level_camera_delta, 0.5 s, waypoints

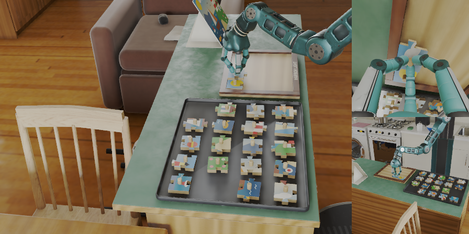R 160 830 1468, 0 100 0, 90 0 -44, 8, tips 0 -13 152, 11 6 152, -10 6 152. Base. Camera 879, -4 57 82, 100 7 0

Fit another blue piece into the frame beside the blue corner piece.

R500510500500500500492t500505497i493495496m505496497 B500500500
